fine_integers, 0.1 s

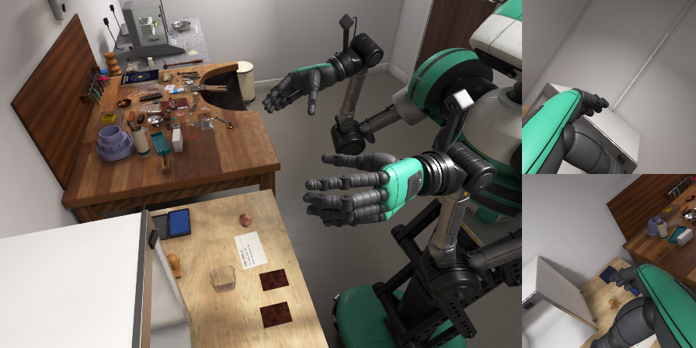R 457 -166 476, 63 65 -43, 67 -73 -12, 96, tips 15 -12 123, 21 106 124, 4 106 125, -13 107 122, -28 104 102. L 498 145 548, 86 -50 -11, -51 -81 -31, 96, tips 15 12 123, 21 -106 124, 4 -106 125, -13 -107 122, -28 -104 102. Camera 645 467 854, -13 -74 -66, -97 22 -5
45652,-16587,47576,-21864,-7562,-13093,9600,1495,-1203,12307,2111,10565,12424,395,10634,12532,-1254,10670,12162,-2815,10437,10222,49817,14494,54805,20446,-9156,19999,9600,1505,1196,12310,2112,-10564,12424,398,-10617,12530,-1256,-10692,12153,-2813,-10438,10222

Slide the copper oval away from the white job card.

45662,-16593,47645,-21859,-7564,-13102,8776,6295,2697,12007,2311,12565,11424,395,12234,12232,-1354,11470,11862,-2915,10637,10122,49752,14485,54897,20442,-9158,20010,9600,1503,1195,12310,2112,-10562,12425,398,-10616,12531,-1257,-10692,12153,-2814,-10437,10222
